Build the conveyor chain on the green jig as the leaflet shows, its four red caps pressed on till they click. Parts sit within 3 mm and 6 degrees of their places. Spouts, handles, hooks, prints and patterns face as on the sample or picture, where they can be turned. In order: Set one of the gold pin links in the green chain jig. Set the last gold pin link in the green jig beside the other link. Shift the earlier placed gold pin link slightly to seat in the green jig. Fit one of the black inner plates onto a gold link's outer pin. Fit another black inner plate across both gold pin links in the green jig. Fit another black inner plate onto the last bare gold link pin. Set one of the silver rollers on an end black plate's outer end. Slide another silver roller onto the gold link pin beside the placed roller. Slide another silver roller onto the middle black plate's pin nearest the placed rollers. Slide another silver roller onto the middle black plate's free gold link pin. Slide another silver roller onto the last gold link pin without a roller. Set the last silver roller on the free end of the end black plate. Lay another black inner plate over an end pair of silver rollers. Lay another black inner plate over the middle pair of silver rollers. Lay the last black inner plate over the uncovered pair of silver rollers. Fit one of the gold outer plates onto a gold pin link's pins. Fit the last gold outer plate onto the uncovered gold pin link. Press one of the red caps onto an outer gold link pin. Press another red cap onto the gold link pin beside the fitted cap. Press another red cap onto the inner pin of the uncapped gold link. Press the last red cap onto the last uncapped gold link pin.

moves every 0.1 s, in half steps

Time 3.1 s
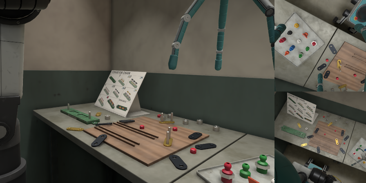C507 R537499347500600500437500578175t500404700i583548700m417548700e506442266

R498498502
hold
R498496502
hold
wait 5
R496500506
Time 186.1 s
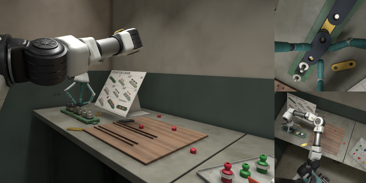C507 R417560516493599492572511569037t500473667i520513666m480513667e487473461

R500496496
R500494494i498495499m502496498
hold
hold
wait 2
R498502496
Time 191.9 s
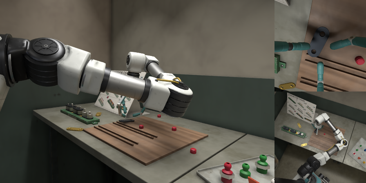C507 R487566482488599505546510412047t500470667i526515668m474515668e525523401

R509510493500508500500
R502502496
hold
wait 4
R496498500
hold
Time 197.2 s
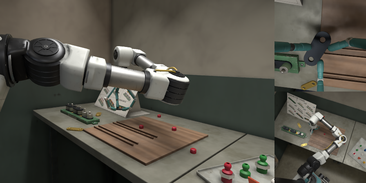C507 R475559486493600506527508404037t500473667i520513667m479512667e525515411

R429476511500552494500
R429480511500552496500
R429482511500552496500
R429484511500552496500
R429486511502552496500
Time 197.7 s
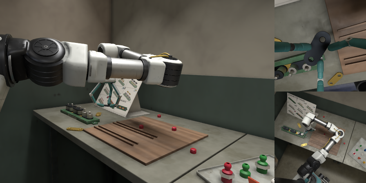C507 R460555490501600507487507401037t500473668i521513668m479512667e522503423

R429488509502552496500
R429492509502552494500
R429492509504550494500
R427496511504550496500
R429498511506550496500e454448561
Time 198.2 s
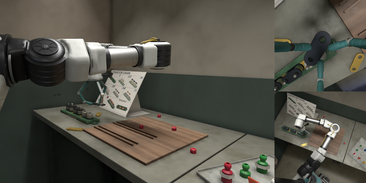C507 R446554492508599508453511412037t500473668i521513668m479512667e515487436

R429502511506552496500e450452561
R431508511506550496500
R439516508506544496500
R451524507504534498500
R468522502504522498500
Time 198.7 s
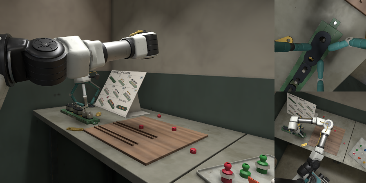C507 R435557495513599508430515430037t500473668i521513668m479512667e504478448

R482514501502512500500
hold
Rm501496499
hold
hold
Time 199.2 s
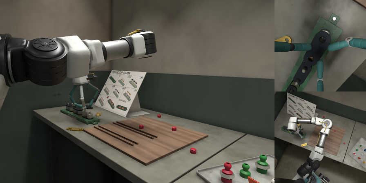C507 R432559495513599508427516434037t500473668i520512667m479512667e502477450

R500504496
R500512496
R500518496
R500518496
R500514496
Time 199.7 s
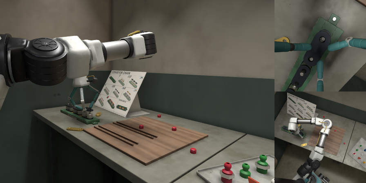C507 R433562495513599508427516434037t500473668i520512668m479512667e502477450

R500510498
R500508498
R498506498
R498510498
R500514498500502500500
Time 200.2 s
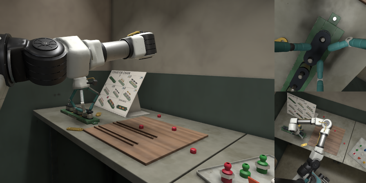C507 R433565495513599508427516434037t500473668i520513667m479512667e502478450

R500510498
hold
R498500498500500500500
hold
hold
Rt500505498i499497499m501498499
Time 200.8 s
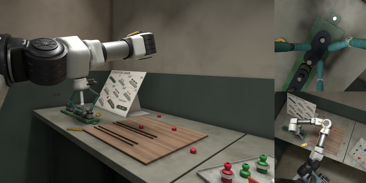C507 R433566495514599508426516434038t500473668i520513667m478512667e501478451

Rt500502500i500499500m500499500
Rt500499500i501500500m499500500
Rt500498500i501501500m499501500
R500498498t500497500i502501500m498501500
Rt500497502i503502500m497501500
Rt500498503m497501500
Rt500500499
R498494498
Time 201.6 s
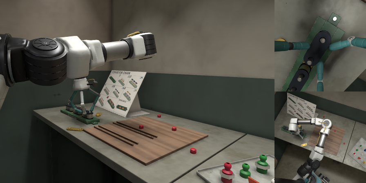C507 R433566495513599508426515434045t500469669i524515668m475514667e502478450

R498478498
R500460500500502500500
R503446518500512500500i502501500m499501500
R509446541500524502500
R514460563500536504500i502500500e489494509
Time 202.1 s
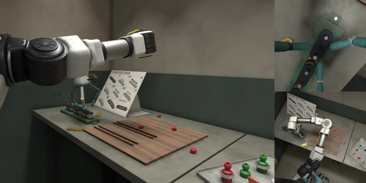C507 R433559498513599507423515438047t500470667i525516668m474515667e501476450

R517482573502542504500e483500517
R518500580502546504500
R516512579502546504500
R516522581502546504500
R518530580502546502500
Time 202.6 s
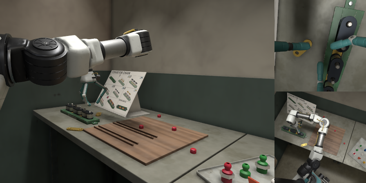C507 R437559514512599503407512465047t500470667i526515668m474515667e496475455

R517540577502546502500e462498531
R517548573502542502500e458496533
R512552557502532502500e462494527
R509546537502522502500e470498522
R505532518504512500500
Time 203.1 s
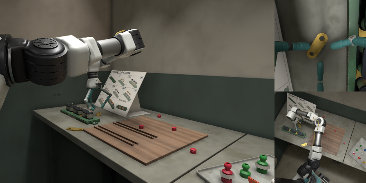C507 R440569527511599500401511491047t500470667i526515668m474515667e488474461

hold
R500504500502502500500
hold
hold
hold
R498510498
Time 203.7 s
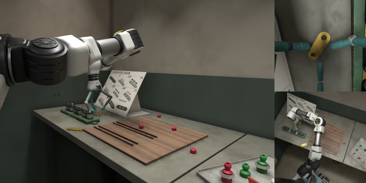C507 R440571528511599501401511494047t500470667i526515668m474515667e487474461

R500522498
R500530498e489506509
R500528498e489500507
R500516496e494498504
Re496502504
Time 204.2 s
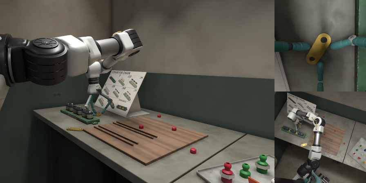C507 R441576529511599500401511494047t500470667i526515668m474515667e486474462

hold
hold
Rt500502501i498499501m502499501
Rt500505501i496498501m504498501
Rt500505500
Rt500506499i496498500m504498500
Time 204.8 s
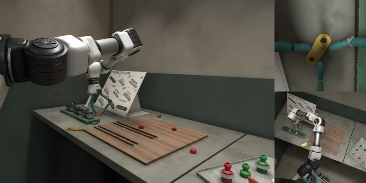C507 R441576528511599501401511494039t500474668i523513667m477513667e486474462

R500500498t500505499i496498500m504498500
Rt500500499i496497500m504497500
Rt500502499i498498499m502498499
Rt500505498i496497498m504497498
hold
hold
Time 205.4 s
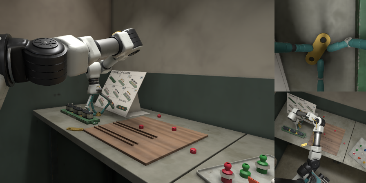C507 R441577528511599501401511494032t500477666i519512667m481512667e486474462

Rm503497499
hold
R498498498
R498484498
R494468496500496500500
R476444492500488500500
R455426489500476500500
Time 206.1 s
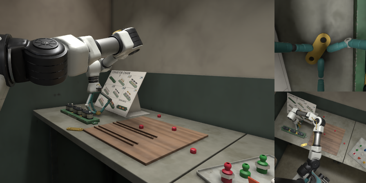C507 R440573528511599501401511492031t500477667i518512667m483512667e486472462

R435424487500466500500
R423430484500460502500
R417442484500456502500
R415450484500454500500e467484514
R413458484500454500500
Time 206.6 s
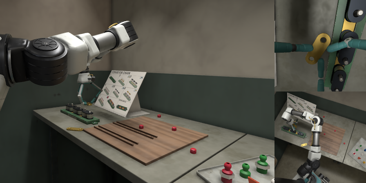C507 R425560526509599504407510465031t500477667i518512667m483512667e480465463

R415468482500454500500
R417478484500454500500
R423490484500458500500
R439506488500466500500
R459518491500478500500
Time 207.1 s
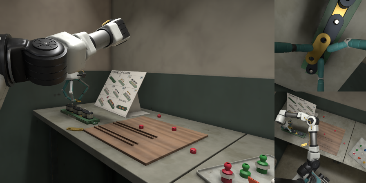C507 R409556524508599506422511438031t500477667i518512667m483512667e472462466

R476518492500488502500
hold
hold
hold
hold
R500504500
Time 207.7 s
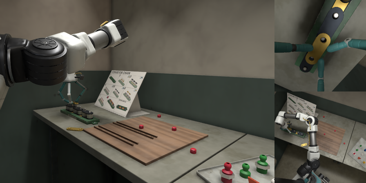C507 R406559523507600507425510434031t500477667i518512667m483512667e470463467

R502514500502498498500
R502524500
R500530498504498498500
R500522496
R500512496504500500500
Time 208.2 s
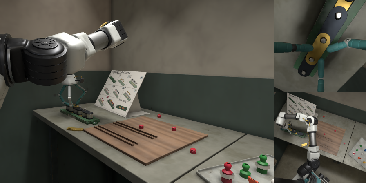C507 R406563524508599508426511434030t500477667i517512666m483512666e470464468

hold
hold
R500498498500500500500
hold
hold
Rt500502499i499499499m501498499
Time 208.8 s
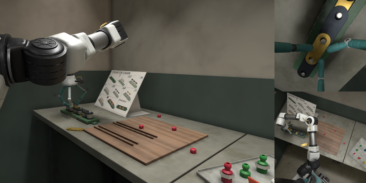C507 R406564524508599509426512434030t500477667i517512666m483512667e470465468

Rt500499500i500499500m500499500
Ri501500500m499501500
Rt500498500i502501500m498501500
Rt500497500i503502500m497502500
Rt500497500i503502500m497502500
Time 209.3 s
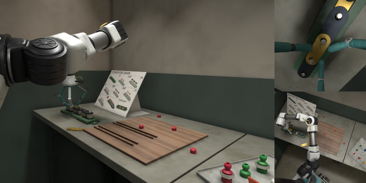C507 R406564524508599509426512434036t500474667i519513666m481514667e470465468

Rt500496500i506502501m494502500
hold
Ri504501501
Rm498500501
R498488496e506508500
R500468494
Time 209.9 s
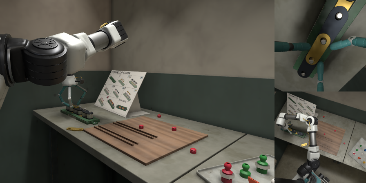C507 R406564524508599509426512434046t500471667i525515667m475515667e470465468

R508456472500492500500
R521452435500482500500
R533462400498472500500e580494454
R541478377498466500500e592504446
R545494369498462500500e596522445
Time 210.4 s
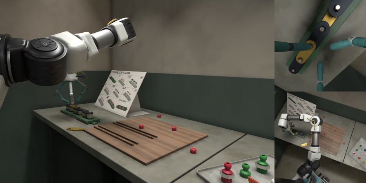C507 R411557511506599510435512425046t500471667i525515667m474515668e482463461

R546504365498460498500e592530444
R546512363498460498500
R544516365498462498500
R544522365498462498500
R544528367498462498500
